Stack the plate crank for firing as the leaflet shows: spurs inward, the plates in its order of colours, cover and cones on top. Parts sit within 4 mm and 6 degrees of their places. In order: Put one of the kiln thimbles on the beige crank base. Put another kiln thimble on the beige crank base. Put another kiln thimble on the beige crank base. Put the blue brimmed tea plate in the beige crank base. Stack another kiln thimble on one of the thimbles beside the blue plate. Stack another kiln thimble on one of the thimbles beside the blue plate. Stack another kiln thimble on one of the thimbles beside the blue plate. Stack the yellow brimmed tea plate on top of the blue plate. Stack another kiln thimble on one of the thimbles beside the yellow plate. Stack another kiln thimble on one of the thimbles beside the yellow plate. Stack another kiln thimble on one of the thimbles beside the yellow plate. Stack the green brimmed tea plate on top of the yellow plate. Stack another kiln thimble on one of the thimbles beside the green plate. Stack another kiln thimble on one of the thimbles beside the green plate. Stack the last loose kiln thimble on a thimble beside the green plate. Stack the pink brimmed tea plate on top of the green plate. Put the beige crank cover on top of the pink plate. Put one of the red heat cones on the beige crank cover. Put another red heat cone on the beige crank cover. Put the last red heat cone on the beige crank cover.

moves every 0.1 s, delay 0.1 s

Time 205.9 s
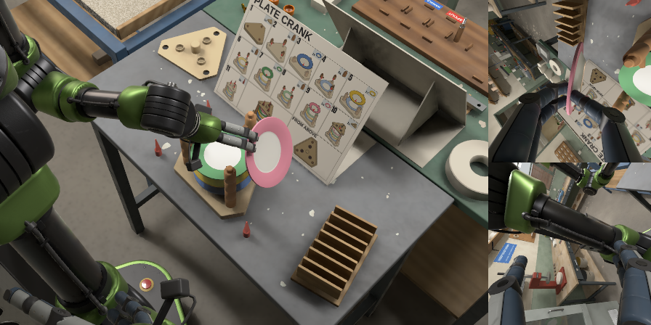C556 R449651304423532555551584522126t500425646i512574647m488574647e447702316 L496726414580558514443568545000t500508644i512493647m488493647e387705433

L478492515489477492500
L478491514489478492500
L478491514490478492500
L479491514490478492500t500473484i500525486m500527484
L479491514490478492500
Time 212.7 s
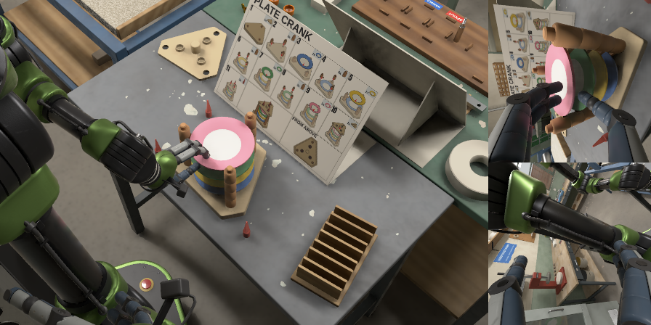C556 R449651304423532555551584522126t500425646i512574647m488574647e447702316 L468756423563551559463586465023t500521645i512481646m488481646e370703446

L491489493490500511500
L494484496487500514500
L496480498485500516500
L498481499485500516500
L499483499487500513500
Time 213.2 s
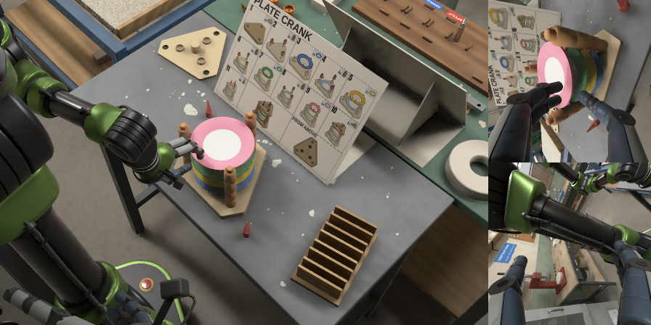C556 R449651304423532555551584522126t500425646i512574647m488574647e447702316 L465752420553569550450573453022t500520645i512481646m488481646e369703444

L499487500491500509500
hold
L499497500498500503500
L499499500
hold
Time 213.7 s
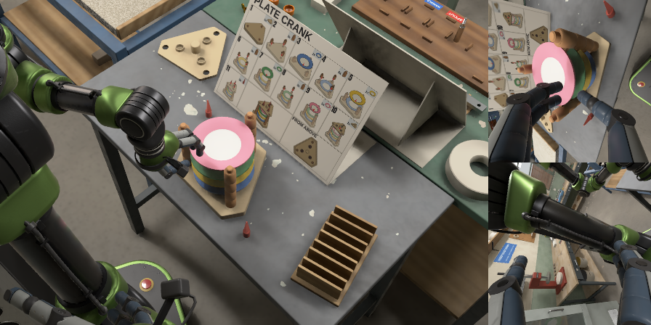C556 R449651304423532555551584522126t500425646i512574647m488574647e447702316 L465748420545579542443562446022t500520645i512481646m488481646e371703440

hold
L495498507501502500500t500505500i500494500m500495500
L491497515502505501500t500508500i500491500m500492500
L483495531503510503500
L476493544504514504500
L472492556505518505500m500498500
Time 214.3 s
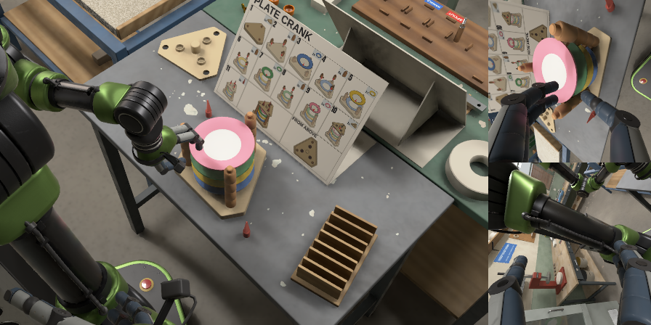C556 R449651304423532555550584522126t500425646i512574647m488574647e447702316 L463747424546579541439562450035t500527645i512474646m488475646e368703441

L472493563506520506500
L477495566507522507500
L483498566507522507500
L491501565507523507500
L498504564508523508500
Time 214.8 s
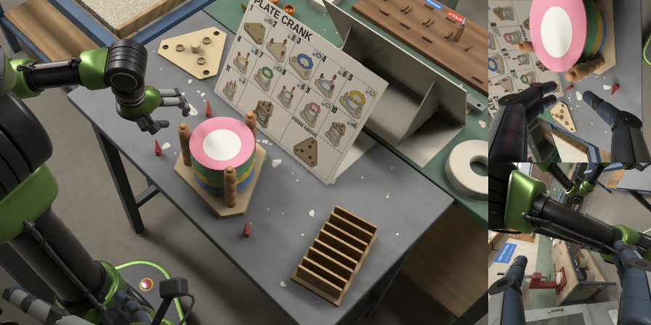C556 R449651304423532555551584521126t500425646i512574647m488574647e447702316 L453745448550580533423559473039t500528645i512473646m488473647e353699432

L505506562508523508500
L509508561508523508500
L512509559508523508500
L514510556508523508500
L514511554508523508500
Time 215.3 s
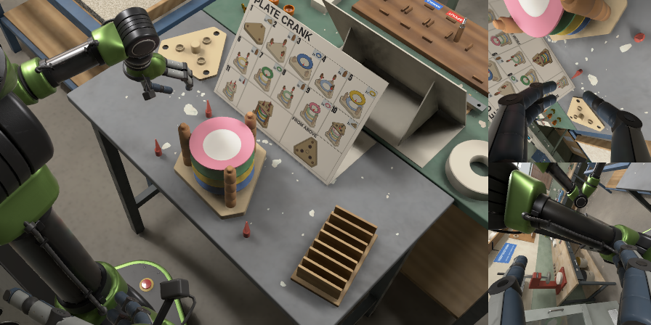C556 R449651304423532555551584522126t500425646i512574647m488574647e447702316 L455747472551583524414551505039t500528645i512472646m488473647e364701421

L514511552508523507500
L512512551508523507500
L511513550508523507500
L509514549508523507500
L507515547508523508500
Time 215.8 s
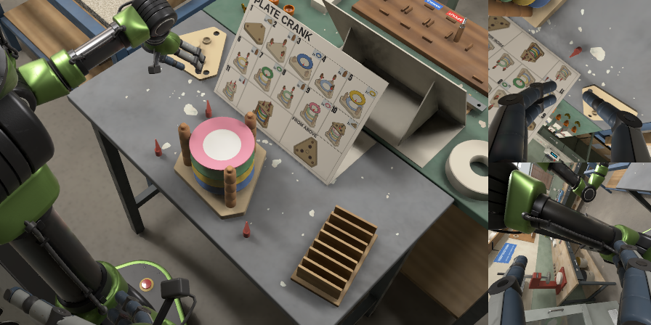C556 R449651304423532555551584521126t500425646i512574647m488574647e447702316 L460752492548586516416540538039t500528645i512472646m488473647e379705425

L505516546508523508500
L503516544508523507500
L501517543507523507500
L499518542507523507500
L497518541507523507500
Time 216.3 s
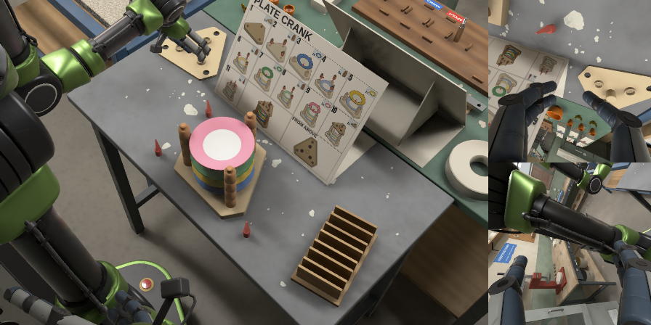C556 R449651304423532555551584521126t500425646i512574647m488574647e447702316 L461759510543590509430527566039t500528645i512472646m488473647e388705433

L495519539508523507500
L494519537508523507500
L494519536508523507500
L494518536508523507500
L494518535507523507500
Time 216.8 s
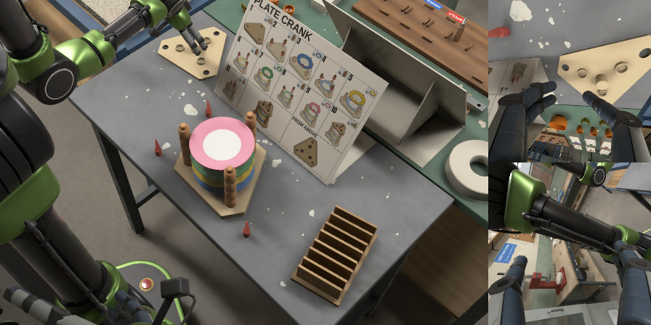C556 R449651304423532555551584521126t500425646i512574647m488574647e447702316 L460767526536593504453514587039t500528645i512472646m488473647e395705441

L494517534507523507500
L494517531507521507500
L495514525506517505500
L496509518505513504500
L497505511
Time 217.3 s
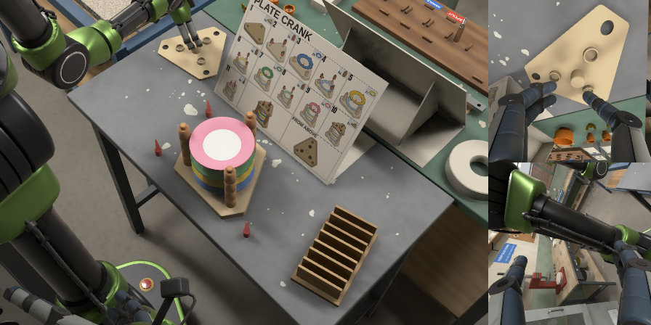C556 R449651305423532555551584521126t500425646i512574647m488574647e447702316 L457775539527596503481502598039t500528645i512472646m488473647e399703449

hold
hold
hold
hold
L500504499
L500509498
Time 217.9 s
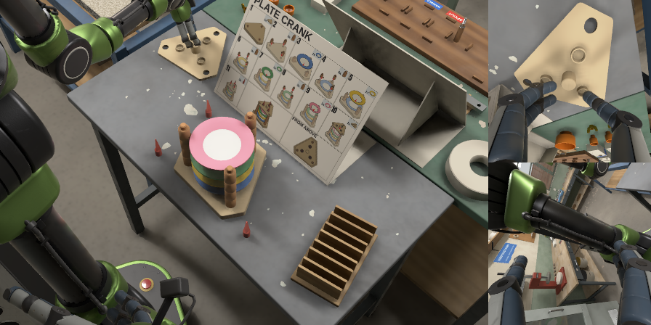C556 R449651304423532555551584521126t500425646i512574647m488574647e447702316 L457776542525597504488500599039t500528645i512472646m488473647e400703451

L501516497499500500500
L501521497
L501521498
L500517499
L499510500
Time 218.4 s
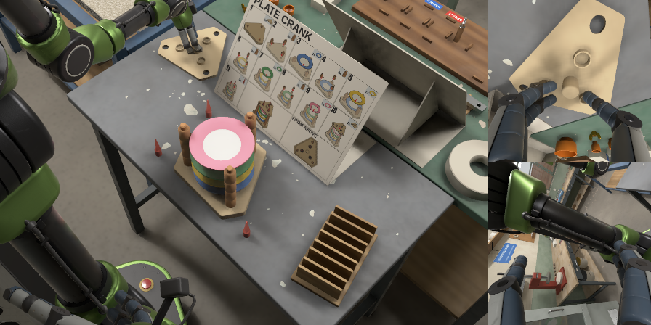C556 R449651304423532555551584521126t500425646i512574647m488574647e447702316 L457782541525597503488500599039t500528645i512472646m488473647e401702453

hold
hold
hold
hold
Lt500496500i500505500m500505500
hold
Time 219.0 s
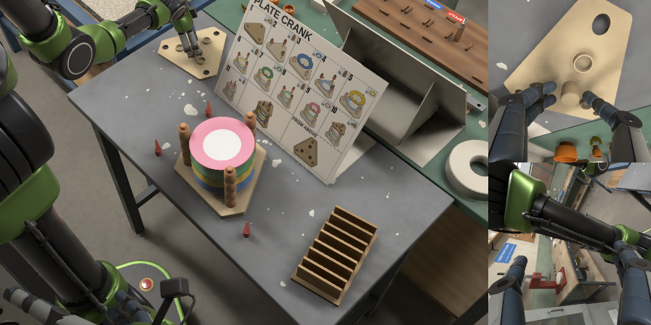C556 R449651304423532555551584521126t500425646i512574647m488574647e447702316 L457785541525597503488500599038t500528645i512473646m488473647e401702453

Li500505500m500505500
Lt500496500i500505500m500505500
Li500505500m500505500
Lt500496500i500505500m500505500
Lt500501500i500505500m500505500
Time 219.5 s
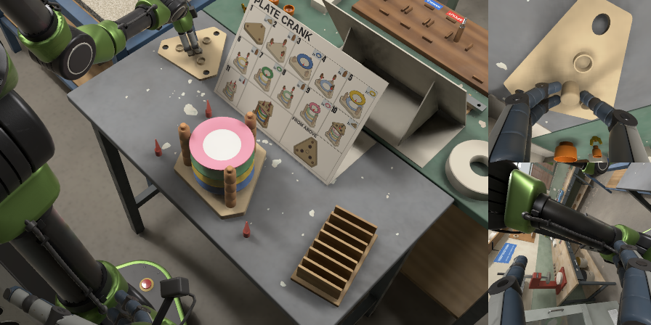C556 R449651304423532555551584521126t500425646i512574647m488574647e447702316 L457785541525597503488500599025t500523645i512481646m488481647e401702453

L499500499i500505500m500505500
Li500505500m500505500
Li500501500m500501500
Lt500487496i500509496m500508496
Lt500476490i500517492m500517492
Lt500469485i500523489m500523489
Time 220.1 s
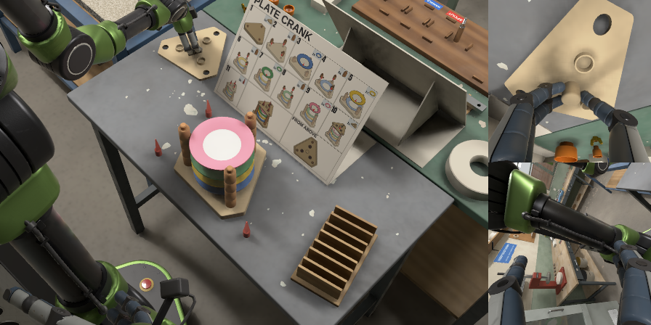C556 R449651304423532555551584521126t500425646i512574647m488574647e447702316 L457785541525597503488500599019t500522645i512486646m488486646e401702453

hold
Li500523489
Lm500523489
L499498500
L499496500
L499491499
L499482497
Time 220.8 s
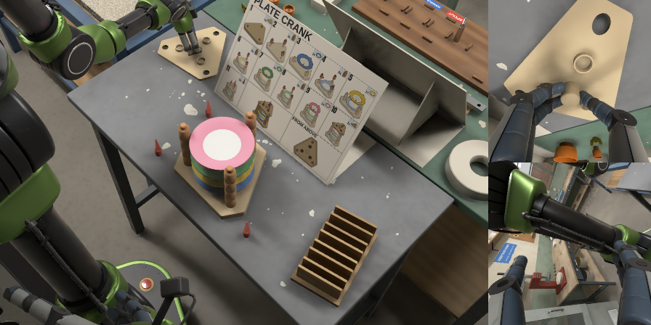C556 R449651305423532555551584521126t500425646i512574647m488574647e447702316 L457785541525597502488501599017t500520644i512486646m488487646e401702453

L499471491501501499500
L499460482
L499451471500502500500
L498448461500502500500
L498447454500503500500
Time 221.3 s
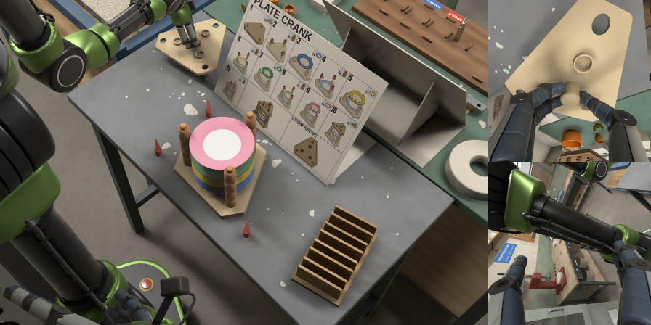C556 R449651305423532555551584521126t500425646i512574647m488574647e447702316 L457772535525597503489500599017t500520644i512486646m488487646e398704446

L498449450
L499450448499503500500
L499452446
L501454444499503500500
L504456442
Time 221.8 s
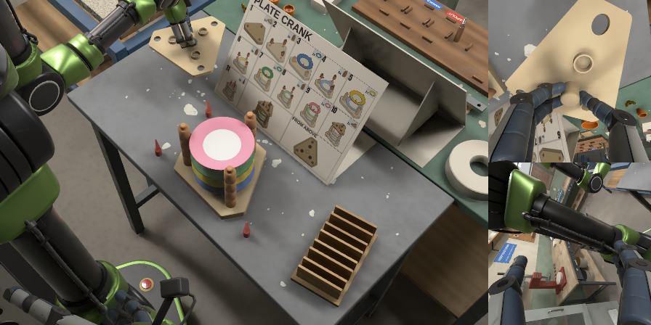C556 R449651304423532555551584521126t500425646i512574647m488574647e447702316 L458752515525597502492500600017t500520644i512486646m488487646e388705433

L507459441500503500500
L511462440500503500500
L515467439
L519471438499503499500
L522476437
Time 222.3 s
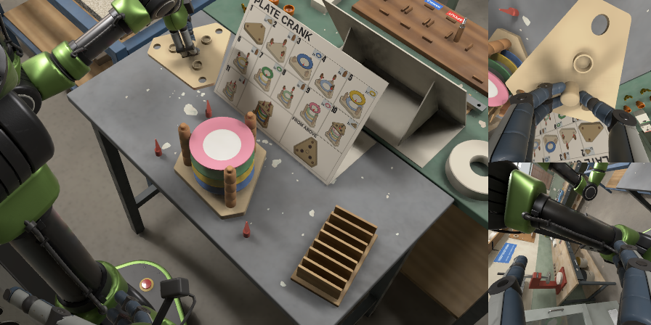C556 R449651304423532555551584522126t500425646i512574647m488574647e447702316 L462737491525597502496499600017t500520644i512486646m488486646e379705426

L523480436499503500500
L522484435499503500500
L521487433
L519491432499503500500
L518495431
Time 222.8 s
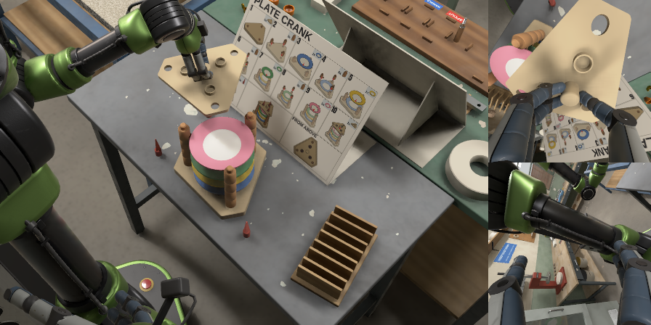C556 R449651304423532555550584522126t500425646i512574647m488574647e447702316 L472730465525597501499499600016t500520644i512486646m488486646e378705430

L516500433499503500500
L514506437
L511512447499502500500
L508517460
L505518475500501499500
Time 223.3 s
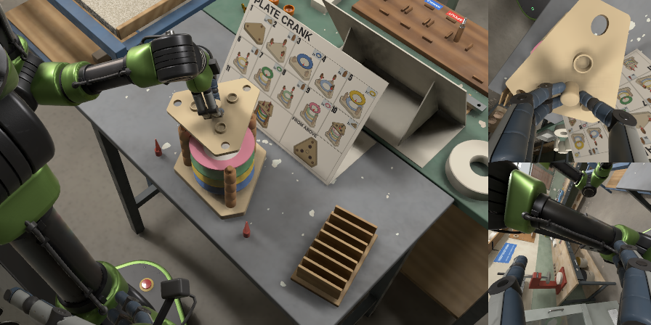C556 R449651304423532555551584522126t500425646i512574647m488574647e447702316 L479732440525597500502500600016t500520644i512486646m488486646e382705433

L502516487
L500511494
L499506498499501500500
hold
hold
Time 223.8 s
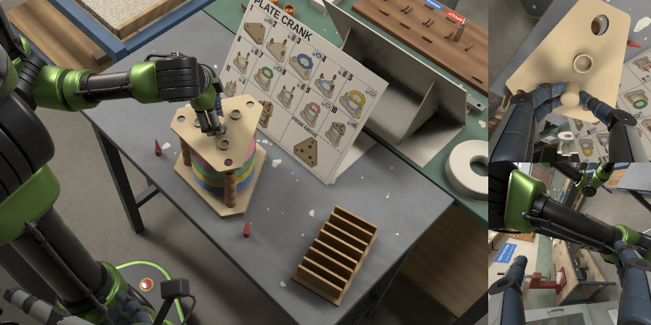C556 R449651304423532555551584522126t500425646i512574647m488574647e447702316 L480738435526597499503500600016t500520644i512486646m488486646e383705434

hold
hold
L501500500497500504500
L502503500495500509500
L502505500494499509500
L502507501495500507500
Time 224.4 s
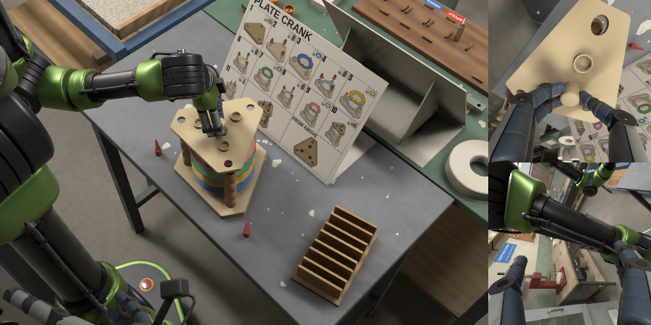C556 R449651304423532555551584522126t500425646i512574647m488574647e447702316 L481739435520598496504504600016t500520644i512486646m488486646e385705433

L501505502497500504500
L501503504499500502500
L500500503
L500499502
L500500500502500500500
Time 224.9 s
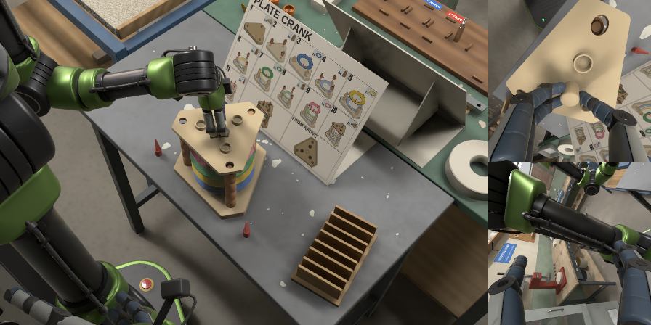C556 R449651304423532555551584522126t500425646i512574647m488574647e447702316 L482741436515599492503507600016t500520644i512486646m488486646e389705433

L500501499504500501500
L499501498
L498501499502501501500
L498500499
Lt500473487m500524488
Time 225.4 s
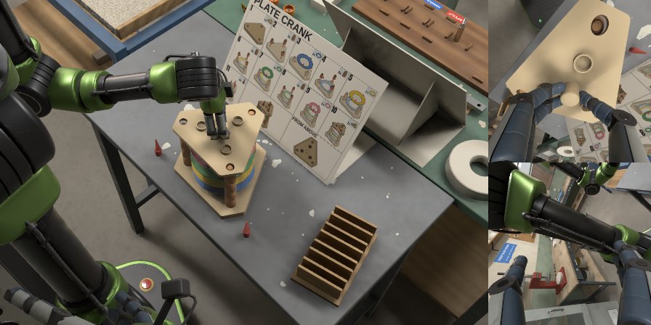C556 R449651304423532555550584522126t500425646i512574647m488574647e447702316 L482742436514599496503504600016t500520644i512486646m488486646e390705432

L497500500500500497500
L497501501499500495500
L496503501499500494500
L496505500500500495500
hold
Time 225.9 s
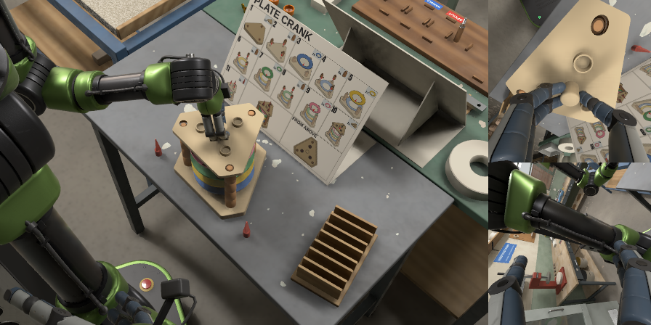C556 R449651304423532555551584522126t500425646i512574647m488574647e447702316 L481743435519598495504504600016t500520644i512486646m488486646e387705433

hold
L498500500500500499500
hold
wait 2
L499501501t500486495i500512495m500513495
L499502501t500500501i500501500m500501500
